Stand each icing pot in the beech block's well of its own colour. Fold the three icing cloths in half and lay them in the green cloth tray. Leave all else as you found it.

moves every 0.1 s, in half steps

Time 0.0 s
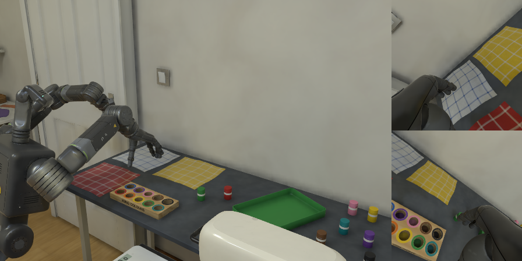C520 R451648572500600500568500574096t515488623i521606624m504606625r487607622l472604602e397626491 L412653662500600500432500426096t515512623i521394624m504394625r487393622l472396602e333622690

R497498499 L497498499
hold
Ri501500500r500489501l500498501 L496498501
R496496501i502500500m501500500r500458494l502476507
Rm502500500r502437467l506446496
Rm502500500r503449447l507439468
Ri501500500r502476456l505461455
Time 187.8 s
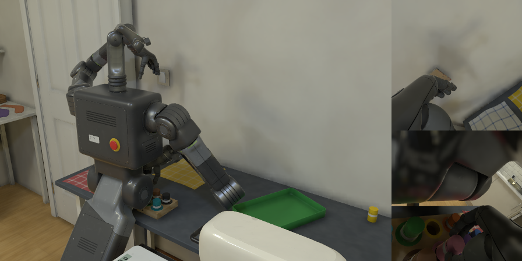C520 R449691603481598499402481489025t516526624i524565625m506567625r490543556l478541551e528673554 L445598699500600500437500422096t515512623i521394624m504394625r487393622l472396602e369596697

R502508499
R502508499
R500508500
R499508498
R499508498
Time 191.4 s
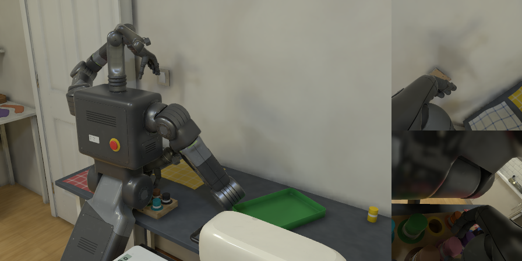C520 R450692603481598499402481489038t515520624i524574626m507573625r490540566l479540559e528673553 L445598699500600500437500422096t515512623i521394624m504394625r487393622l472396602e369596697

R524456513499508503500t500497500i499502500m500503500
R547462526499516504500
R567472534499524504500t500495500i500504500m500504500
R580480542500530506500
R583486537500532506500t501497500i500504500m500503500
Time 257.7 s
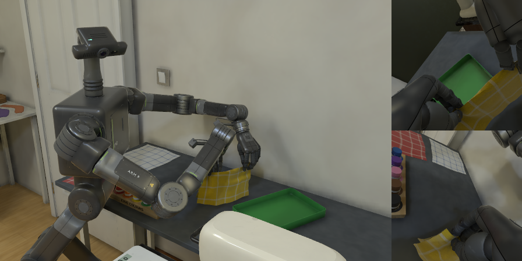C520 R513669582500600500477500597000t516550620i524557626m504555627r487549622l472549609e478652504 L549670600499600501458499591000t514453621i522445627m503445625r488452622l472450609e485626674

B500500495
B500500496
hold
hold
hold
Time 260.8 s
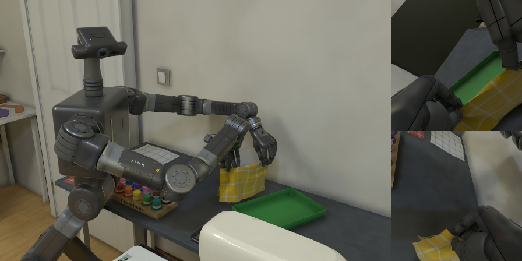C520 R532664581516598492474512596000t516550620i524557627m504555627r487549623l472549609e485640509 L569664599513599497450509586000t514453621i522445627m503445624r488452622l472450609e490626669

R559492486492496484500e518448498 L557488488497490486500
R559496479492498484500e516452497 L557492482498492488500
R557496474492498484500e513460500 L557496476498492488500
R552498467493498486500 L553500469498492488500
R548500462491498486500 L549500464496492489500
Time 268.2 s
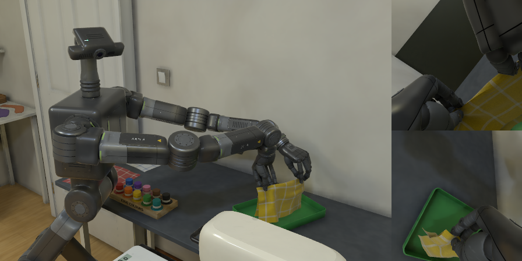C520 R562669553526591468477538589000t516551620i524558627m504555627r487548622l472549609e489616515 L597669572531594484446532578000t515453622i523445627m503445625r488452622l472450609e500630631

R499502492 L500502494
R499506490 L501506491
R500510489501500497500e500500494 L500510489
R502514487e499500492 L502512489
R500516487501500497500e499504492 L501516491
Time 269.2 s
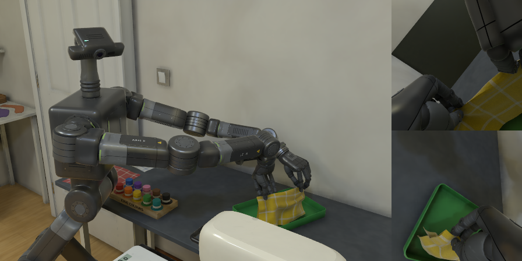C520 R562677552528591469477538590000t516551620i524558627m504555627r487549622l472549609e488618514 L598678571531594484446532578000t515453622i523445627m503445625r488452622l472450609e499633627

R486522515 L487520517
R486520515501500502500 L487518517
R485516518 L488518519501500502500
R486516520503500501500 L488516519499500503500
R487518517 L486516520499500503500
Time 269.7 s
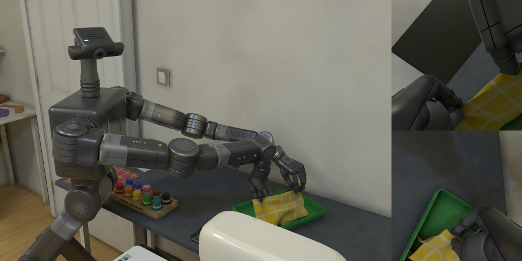C520 R559684558527591470476537590000t516551620i524558627m504555627r487549622l472549609e488621516 L595684577530594483445532577000t515453622i523445627m503445625r488452622l472450609e497638632

R487518517503500501500 L486518520
R485516518 L487516517499502503500
R485516518503502501500 L488516519
R485516518 L487516517499500503500
R487518517503500501500 L485516518
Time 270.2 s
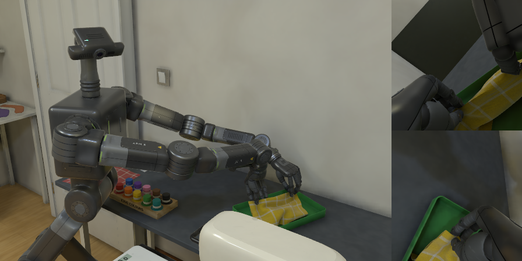C520 R556689564525592471477535591000t516551620i524558627m504555627r487549622l472549609e487625518 L592689582527594482445531578000t515453622i523445627m503445625r488452622l472450609e495641636

R485518518 L486516520501502502500
R485516518503500501500 L488516521501502502500
R485516518503500501500 L487516517499500503500
R486518515504500501500 L487518517499500503500
R486516515 L488516519501500502500
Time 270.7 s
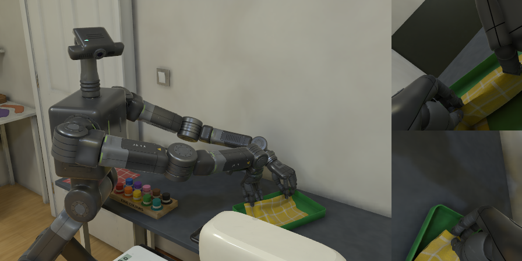C520 R553695569524593473476532591000t516551620i524558627m504555627r487549622l472549609e486628521 L589695588525595481445530578000t515453622i523445627m503445625r488452622l472450609e493644639

R486514515504500501500 L488514519501500502500
R486514515 L489514517501500502500
R489512512504500499500 L489512512
R491508510 L493508509501500502500
R493504505 L494504506
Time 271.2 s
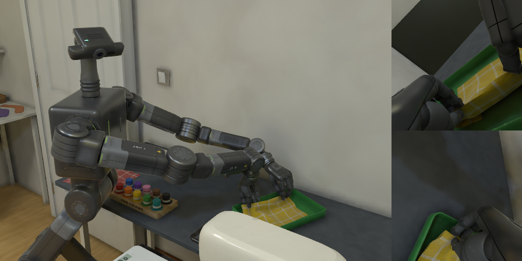C520 R551698573524594476476530592000t516551620i524558627m504555627r487549622l472549609e485631522 L587699592524595481445529578000t515453622i523445627m503445625r488452622l472450609e491646642

R494502502 L494500502
L496498501
R496498499
hold
hold
R496492499503500501500 L496492501500502500500
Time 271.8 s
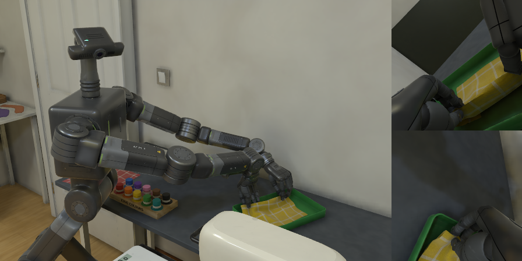C520 R551699573524594476475530592000t516551620i524558627m504555627r487549622l472549609e485631523 L587699592523595481445529578000t515453622i523445627m503445625r488452622l472450609e491646642

R494486502 L495486504501502502500
R495476504 L496476506503500503500
R494470508 L494470508503500503500
R491462512501500502500 L493460511502502506500
R490456514 L493454515503504508500e509470518
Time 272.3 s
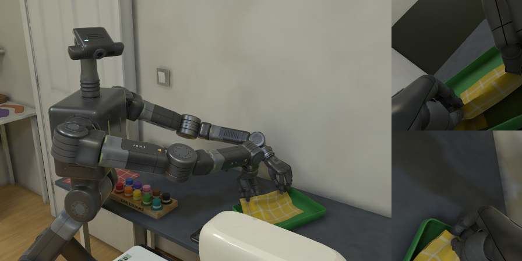C520 R550692576523595477475529592000t516551620i524558627m504555627r487548622l472549609e485629522 L586692595520597483445525579000t515453622i523445627m503445625r488452622l472450609e491643645

R491450516501502504500e506472504 L493450515505504507500e509466518
R491450516 L491450518505502507500
R488454519503500503500 L490452520504502505500
R485456524503500503500 L488454525505502507500
R486456526503502503500e503470514 L486456526505502507500
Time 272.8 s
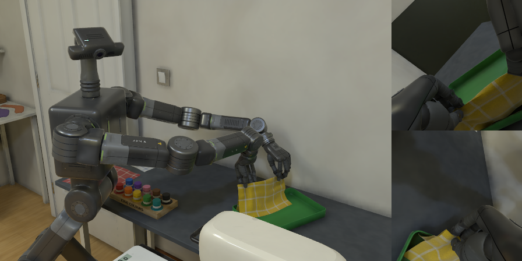C520 R548681581520595478475527593000t516551620i524558627m504555627r487549622l472549609e487623523 L584681600514598486445519581000t515453622i523445627m503445625r488452622l472450609e492636652

R483458529503500503500e503470516 L485458529505500507500
R483460529503500503500e500478517 L485460531503500508500
R483464529504502505500e497482520 L483462531503502508500
R483462529506502504500 L485462529504502505500
R483466525503500503500 L486466526504500505500
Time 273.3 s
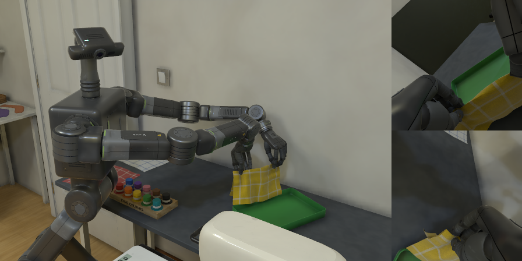C520 R544670591516597482475522594000t516551620i524557627m504555627r487548622l472549609e487616526 L579670609508599489445513583000t515453622i523445627m503445625r488452622l472450609e491630658

R486472520503500503500 L488472521504500505500
R489478517 L489476517
R491484510 L493482511501500502500
R493488505 L496488508501500502500
L496494501
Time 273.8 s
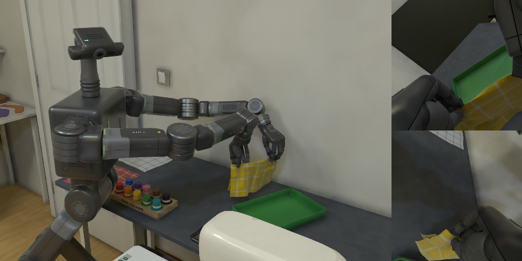C520 R542666594515597483474521594000t516551620i524557627m504555627r487549622l472549609e487614529 L578666613505599491445511583000t515453622i523445627m503445625r488452622l472450609e491628660

hold
hold
hold
hold
hold
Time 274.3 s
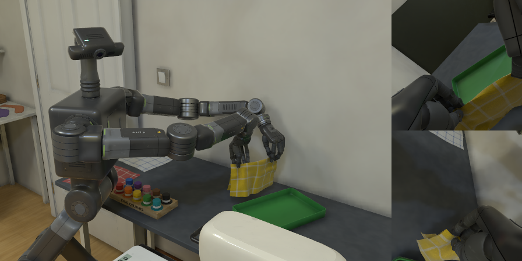C520 R542666594515597483474521594000t516551620i524557627m504555627r487549622l472549609e487614529 L578666613505599491445510583000t515453622i523445627m503445625r488452622l472450609e491628661

hold
L497496499
hold
hold
hold
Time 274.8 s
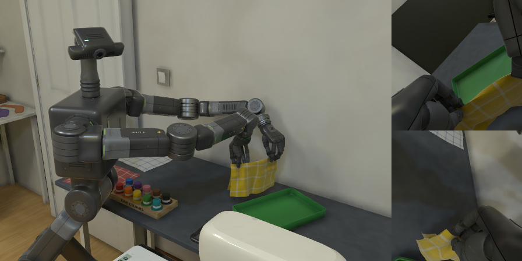C520 R542666594515597483474521594000t516551620i524557627m504555627r487549622l472549609e487614529 L578666613505599491445510583000t515453622i523445627m503445625r488452622l472450609e491628661

hold
hold
hold
hold
hold
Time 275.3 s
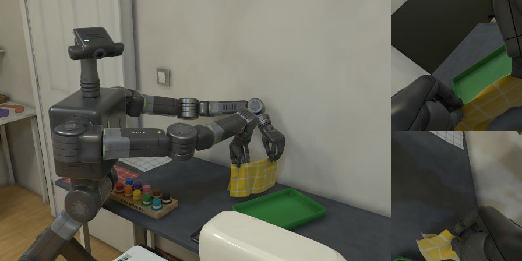C520 R542666594515597483474521594000t516551620i524557627m504555627r487549622l472549609e487614529 L578666613505599491445510583000t515453622i523445627m503445625r488452622l472450609e491628661

hold
hold
hold
hold
hold
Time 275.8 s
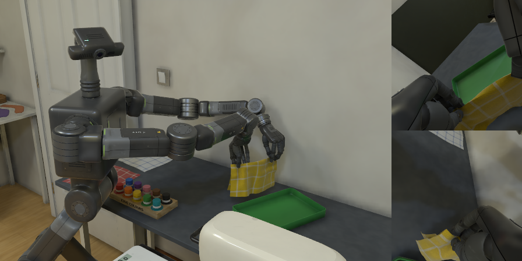C520 R542666594515597483474521594000t516551620i524557627m504555627r487549622l472549609e487614529 L578666613505599491445510583000t515453622i523445627m503445625r488452622l472450609e491628661

hold
hold
hold
R497502497 L497502499
R497508497 L497508499
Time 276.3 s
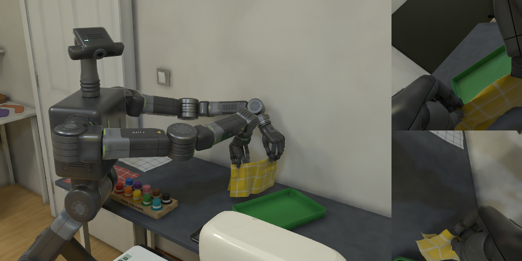C520 R542667594515597483474521594000t516551620i524557627m504555627r487549622l472549609e487614529 L578667613505599491445510583000t515453622i523445627m503445625r488452622l472450609e490628661

R497516497 L499516496
R497520497499500498500 L499520496
R497526492 L500526494
R500528487501500496500 L502526489
R505522479500500494500 L507522478501500497500
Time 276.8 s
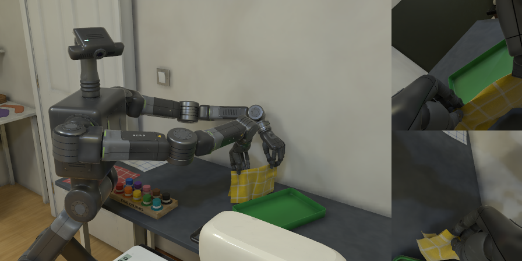C520 R543674593517597482475522594000t516551620i524558627m504555627r487548622l472549609e486618528 L579674612505599491445510583000t515453622i523445627m503445625r488452622l472450609e491631659

R511514471 L513512470501500496500
R513506466499498496500 L515504465501500496500
R514502461499498496500 L516502461501500496500
R516502461499500496500 L518502460500498494500
R516504461499500496500 L518502460501498491500
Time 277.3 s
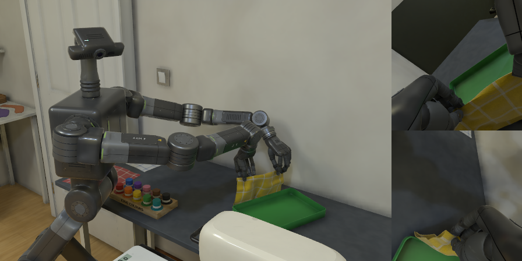C520 R548676583521596481475524594000t516551620i524558627m504555627r487548622l472549609e487619523 L584676602510599491445513582000t515453622i523445627m503445625r488452622l472450609e494632651

R516504461501500496500 L516504461501498491500
R514506461501500496500 L514506461501498491500
R514508461501498496500 L515508463501498491500e510498473
R515510463501498496500 L515510463502500489500
R515512463502500495500 L515514465502498487500
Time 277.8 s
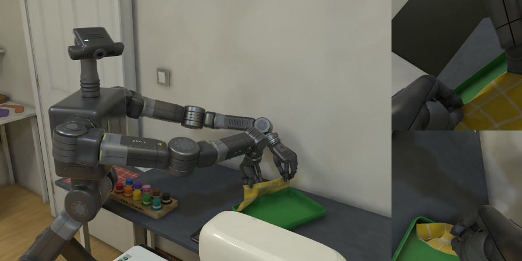C520 R553679574525595482474524594000t516551620i524558627m504555627r487549622l472549609e488621517 L589679592519598493445516582000t515453622i523445627m503445625r488452622l472450609e496632644

R513518466502498493500 L513520464502498487500
R512520466501498491500 L512522468502498487500
R510522467501498491500 L510524467502498487500
R512524466504498492500 L510524469503498484500
R512524468504498492500e497510480 L512522468503498484500
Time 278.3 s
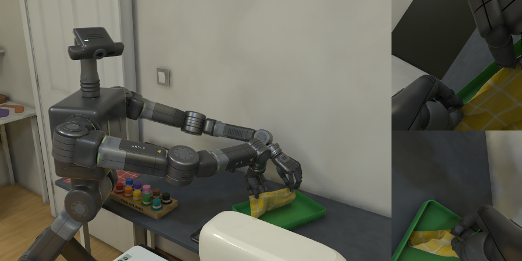C520 R557685565531594485474524594000t516551620i524558627m504555627r487549623l472549609e487625510 L593685584531595495446522581000t515453622i523445627m503445625r488452622l472450609e496637638

R510526469503498490500 L511526471504496486500
R508524470505496490500 L509526471504496486500
R508526470507496491500 L508524474503496484500
R511526471507498491500 L508524474503496484500
R509528471507498491500 L508526474504496486500
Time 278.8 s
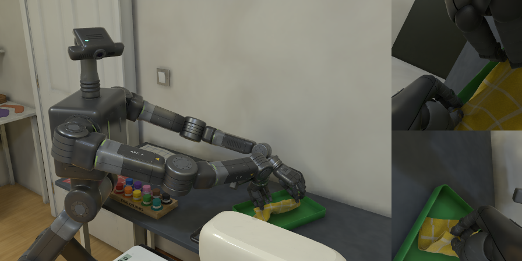C520 R561693558539591490474521594000t516551620i524558627m504555627r487549623l472549609e486630504 L597693576543590499446527580000t515453622i523445627m503445625r488452622l472450609e496641631

R508524474505498490500 L508522476504498488500
R505518477504498492500 L506518481502498489500
R504514482504498494500 L504512486503498490500
R502510487502498495500 L501508491502498493500
R500504494 L500504494
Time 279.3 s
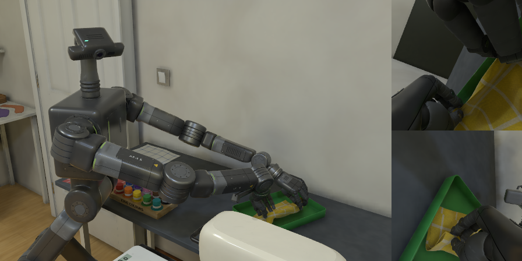C520 R563697553544589494473520594000t516551620i524558627m504555627r486550623l472549609e484634500 L599697572550587501447529580000t515453622i523445627m503445625r488452622l472450609e495643624

R499498496502500499500
R497498499502500499500
hold
hold
R497496497 L497496499501498497500
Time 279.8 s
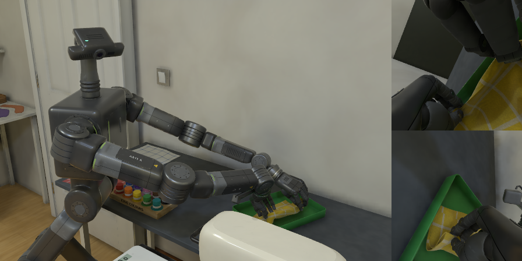C520 R564698553545589495473519594000t516551620i524558627m504555627r486550623l472549609e484634500 L599698572550587502447529580000t515453622i523445627m503445625r488452622l472450609e495643623

R498498494502500499500 L499498496
R499500492504500499500 L500500494499496498500
R500500489505502496500 L502500493499492496500
R502502487507502495500 L502502489500490494500
R502504482509500495500 L502502487500490494500
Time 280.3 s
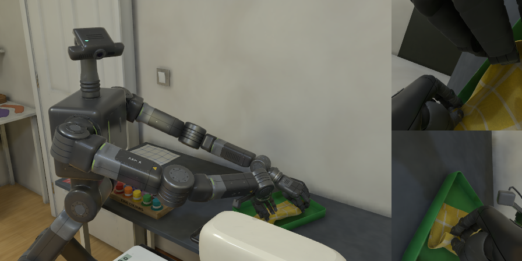C520 R565699551547588498474516595000t516551620i524558627m504555627r486550623l472549609e483636498 L601699570553584505444531577000t516453622i523445627m503445625r488452622l472450609e495644621

R504506482509500497500 L504504486500490494500
R503506484508502497500 L504506486501490496500
R501504491506502498500 L502504489501492496500
R499504492506502498500 L500502494501494496500
L499502496499494498500
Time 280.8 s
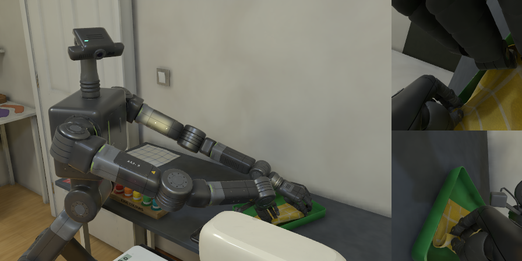C520 R566701547549587503475510596000t516551620i524558627m504555627r486551623l472549609e482638497 L602701566556582508440534573000t516453622i523445627m503445625r488452622l472450609e495645613

R497500497
R497498499501500497500
L497496503
hold
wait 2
Rt503517491i495480492m501489494r501498499l500501500 Lt503478488i496521491m501507497r500499500l500499500
